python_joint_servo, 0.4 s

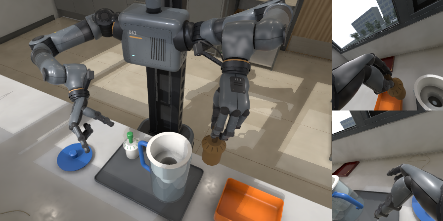R joints 61 55 -48 102 -119 52 -87, 605 22 184, 9 75 -66, 97 -22 -12, 71, tips 17 -13 122, 29 106 124, 6 44 74, -13 40 66. L joints -36 124 47 82 -76 57 -144, 602 380 343, 19 -12 -97, -92 -37 -13, 12, tips 17 -30 123, 25 -59 125, 6 -59 124, -14 -43 56. Torso joints 544. Camera 1011 395 765, -69 -24 -68, -33 94 0
right.servo_j([1.060, 0.963, -0.844, 1.779, -2.069, 0.899, -1.526])
right.gripper.move(0.071)
right.move_thumb(0.017, -0.013, 0.122)
right.move_index(0.029, 0.106, 0.124)
right.move_middle(0.006, 0.044, 0.074)
right.move_ring(-0.013, 0.040, 0.066)
left.servo_j([-0.629, 2.164, 0.825, 1.434, -1.324, 0.989, -2.506])
left.gripper.move(0.012)
left.move_thumb(0.017, -0.030, 0.123)
left.move_index(0.025, -0.059, 0.125)
left.move_middle(0.006, -0.059, 0.124)
left.move_ring(-0.014, -0.043, 0.056)
torso.move(0.544)

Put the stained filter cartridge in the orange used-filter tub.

right.servo_j([0.897, 1.114, -0.824, 1.973, -2.369, 0.993, -1.152])
right.move_middle(0.006, 0.044, 0.075)
left.servo_j([-0.709, 2.088, 0.726, 1.428, -1.388, 0.849, -2.497])
left.gripper.move(0.001)
left.move_thumb(0.021, -0.062, 0.110)
left.move_index(0.024, -0.042, 0.119)
left.move_middle(0.006, -0.043, 0.116)
left.move_ring(-0.013, -0.043, 0.056)
